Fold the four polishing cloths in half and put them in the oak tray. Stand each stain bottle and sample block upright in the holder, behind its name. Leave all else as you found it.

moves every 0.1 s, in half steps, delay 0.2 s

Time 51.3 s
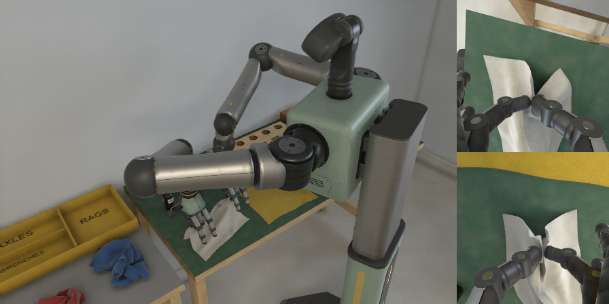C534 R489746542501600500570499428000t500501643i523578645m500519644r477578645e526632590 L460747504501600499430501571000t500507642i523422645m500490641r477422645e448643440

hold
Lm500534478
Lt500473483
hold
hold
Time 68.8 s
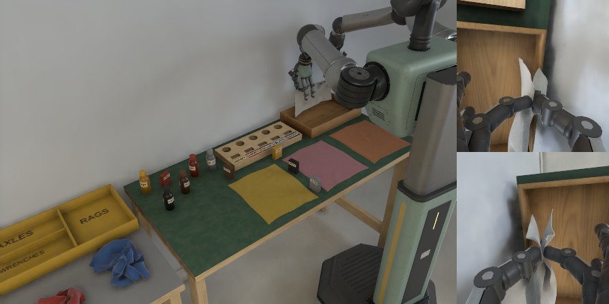C534 R617724742490598514557517419000t500501643i523578645m500519644r477578645e680630686 L578725714490598514443483580000t500508644i523422645m500492641r477422645e573632632

hold
hold
hold
hold
hold
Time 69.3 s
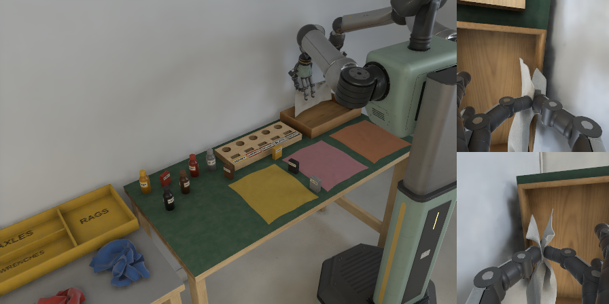C534 R617724742490598514557517419000t500501643i523578645m500519644r477578645e680630686 L578725714490598514443483580000t500508644i523422645m500492641r477422645e573632632

hold
hold
hold
hold
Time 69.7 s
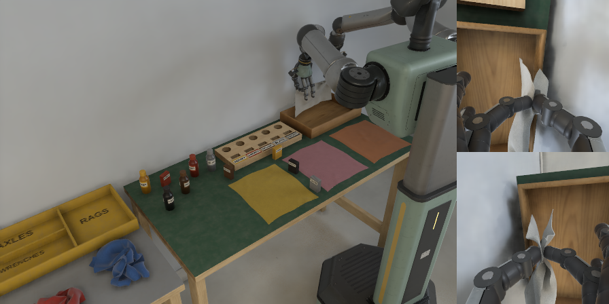C534 R617724742490598514557517419000t500501643i523578645m500519644r477578645e680630686 L578725714490598514443483580000t500508644i523422645m500492641r477422645e573632632

hold
hold
hold
hold
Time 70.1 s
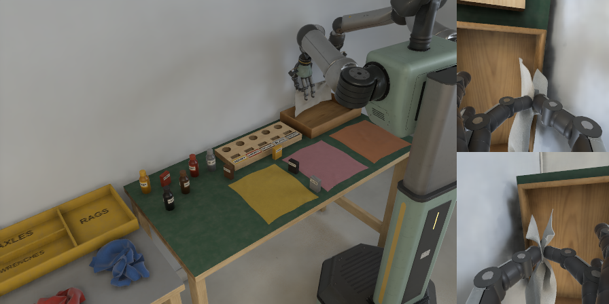C534 R617724742490598514557517419000t500501643i523578645m500519644r477578645e680630686 L578725714490598514443483580000t500508644i523422645m500492641r477422645e573632632

hold
hold
hold
hold
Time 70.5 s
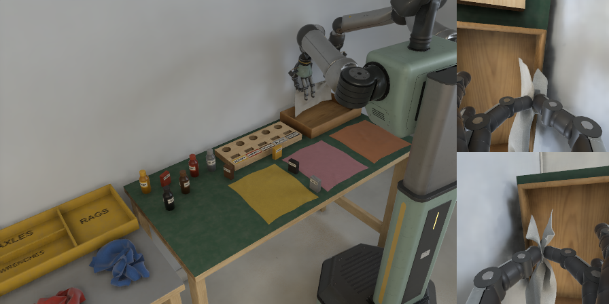C534 R617724742490598514557517419000t500501643i523578645m500519644r477578645e680630686 L578725714490598514443483580000t500508644i523422645m500492641r477422645e573632632

hold
hold
hold
hold
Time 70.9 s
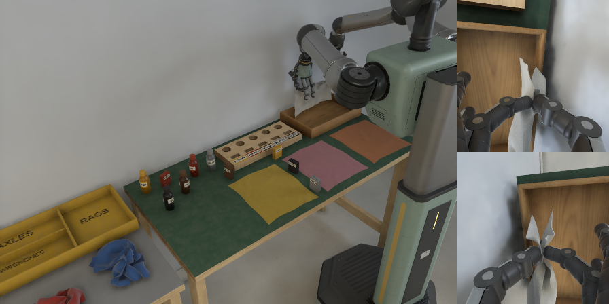C534 R617724742490598514557517419000t500501643i523578645m500519644r477578645e680630686 L578725714490598514443483580000t500508644i523422645m500492641r477422645e573632632

hold
hold
hold
hold
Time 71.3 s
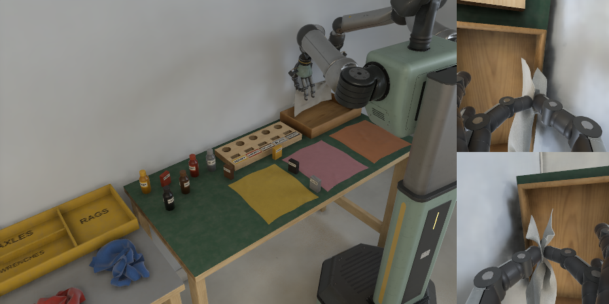C534 R617724742490598514557517419000t500501643i523578645m500519644r477578645e680630686 L578725714490598514443483580000t500508644i523422645m500492641r477422645e573632632

hold
hold
hold
hold
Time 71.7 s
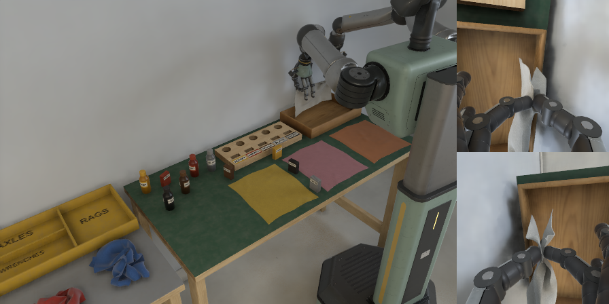C534 R617724742490598514557517419000t500501643i523578645m500519644r477578645e680630686 L578725714490598514443483580000t500509644i523422645m500492641r477422645e573632632

hold
hold
hold
hold
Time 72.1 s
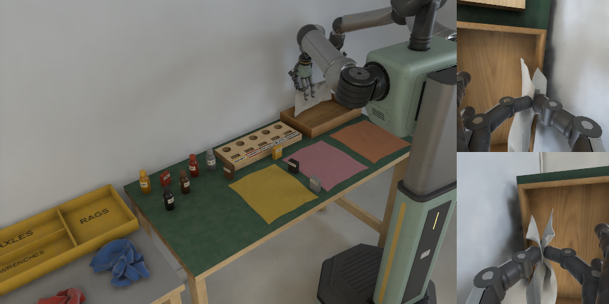C534 R617724742490598514557517419000t500501643i523578645m500519644r477578645e680630686 L578725714490598514443483580000t500509644i523422645m500492641r477422645e573632632

hold
hold
hold
hold
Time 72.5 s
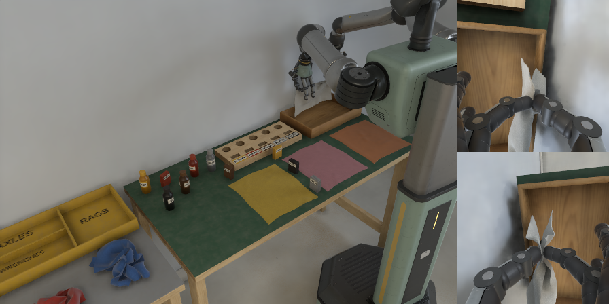C534 R617724742490598514557517419000t500501643i523578645m500519644r477578645e680630686 L578725714490598514443483580000t500509644i523422645m500492641r477422645e573632632

hold
hold
hold
hold
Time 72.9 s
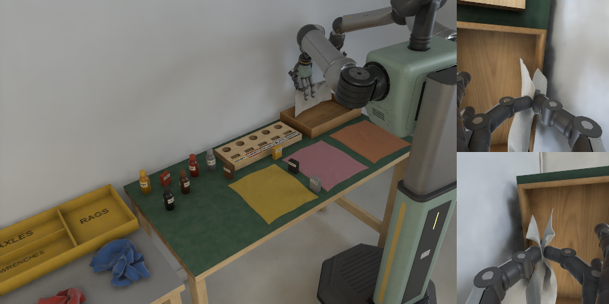C534 R617724742490598514557517419000t500501643i523578645m500519644r477578645e680630686 L578725714490598514443483580000t500509644i523422645m500492641r477422645e573632632

hold
hold
hold
hold
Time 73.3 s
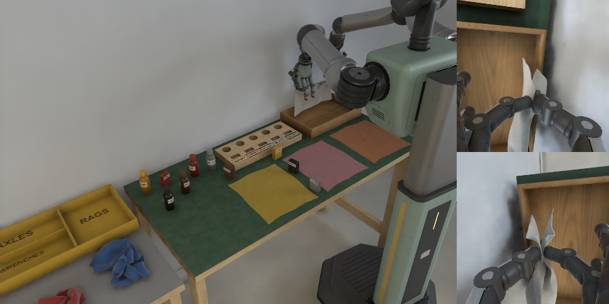C534 R617724742490598514557517419000t500501643i523578645m500519644r477578645e680630686 L578725714490598514443483580000t500509644i523422645m500492641r477422645e573632632

hold
hold
hold
hold
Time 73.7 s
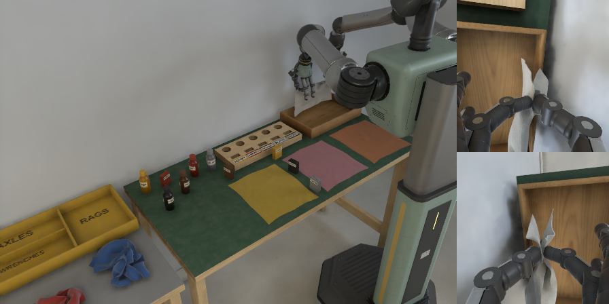C534 R617724742490598514557517419000t500501643i523578645m500519644r477578645e680630686 L578725714490598514443483580000t500509644i523422645m500492641r477422645e573632632

hold
hold
hold
hold
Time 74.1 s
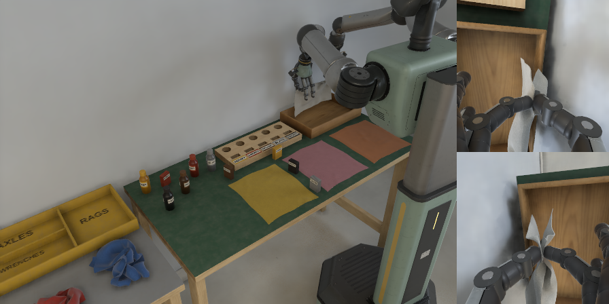C534 R617724742490598514557517419000t500501643i523578645m500519644r477578645e680630686 L578725714490598514443483580000t500509644i523422645m500492641r477422645e573632632

hold
hold
hold
hold
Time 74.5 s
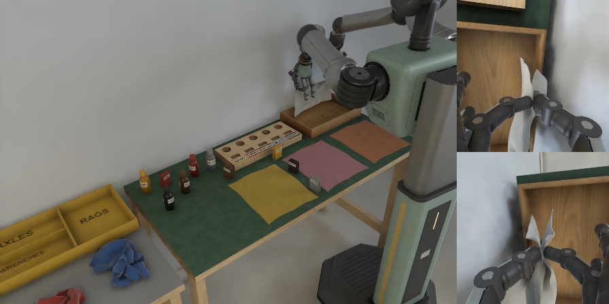C534 R617724742490598514557517419000t500501643i523578645m500519644r477578645e680630686 L578725714490598514443483580000t500509644i523422645m500493641r477422645e573632632

hold
hold
hold
hold
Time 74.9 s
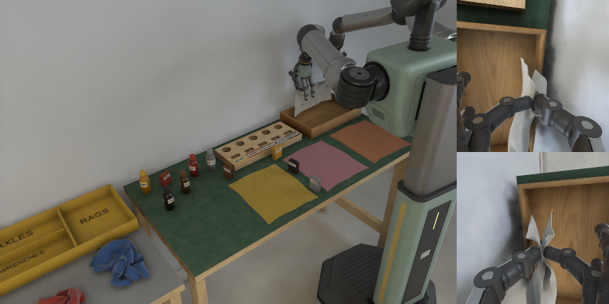C534 R617724742490598514557517419000t500501643i523578645m500519644r477578645e680630686 L578725714490598514443483580000t500509644i523422645m500493641r477422645e573632632

hold
hold
hold
hold
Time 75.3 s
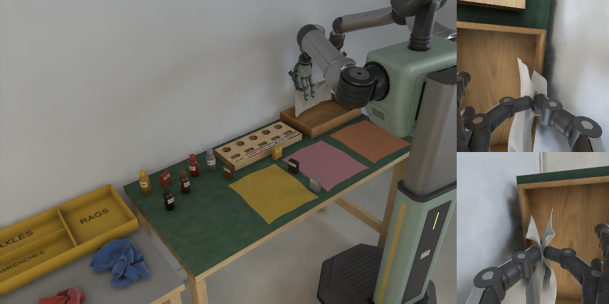C534 R617724742490598514557517419000t500501643i523578645m500519644r477578645e680630686 L578725714490598514443483580000t500509644i523422645m500493641r477422645e573632632

hold
hold
hold
hold
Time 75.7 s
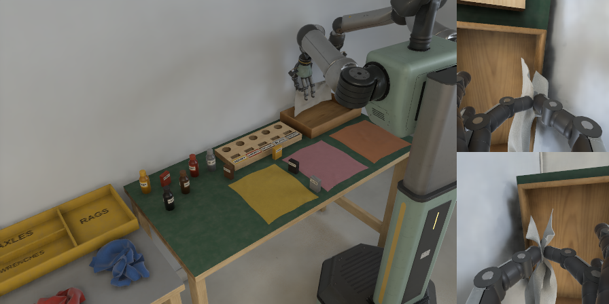C534 R617724742490598514557517419000t500501643i523578645m500519644r477578645e680630686 L578725714490598514443483580000t500509644i523422645m500493641r477422645e573632632

hold
R500502497 L500502494
R500506497 L499506493
R500510497 L499510493
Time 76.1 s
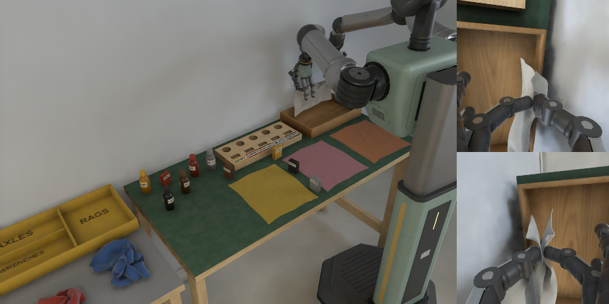C534 R617724742490598514557517419000t500501643i523578645m500519644r477578645e680630686 L578725714490598514443483580000t500509644i523422645m500493641r477422645e573632632

R497514497 L500512492
R497518497 L502516487
R497520497 L502518487499500499500
R500520497 L504516487
